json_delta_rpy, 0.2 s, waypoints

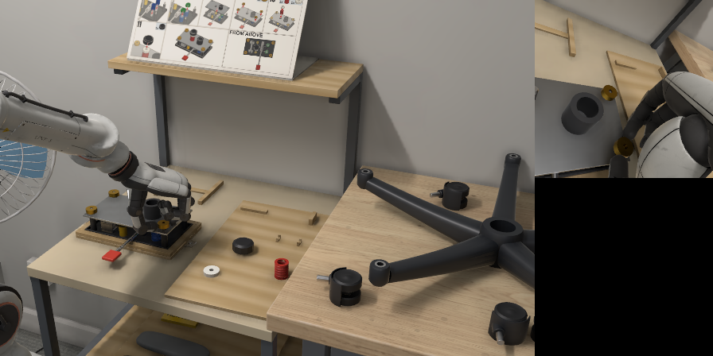R 520 -53 59, 3 -2 -100, 86 -51 4, 14, tips 26 42 154, 25 90 157, 9 63 98, -14 58 89, -31 57 79. Base. Camera -494 -785 785, 81 39 -44, 43 -90 1

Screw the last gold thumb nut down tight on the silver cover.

{"arm": {"position": {"x": 0.0, "y": -0.2, "z": 0.1}, "thumb": {"thumb_x": -10.8, "thumb_y": 1.1, "thumb_z": 0.0}, "index": {"index_x": 9.6, "index_y": -1.2, "index_z": 0.1}, "middle": {"middle_x": -0.1, "middle_y": 0.0, "middle_z": 0.1}, "ring": {"ring_x": -0.1, "ring_y": 0.0, "ring_z": -0.3}, "little": {"little_x": 0.4, "little_y": 0.0, "little_z": 0.0}}, "base": {"forward": 0.0, "left": -0.1, "turn_left": 0.0}}
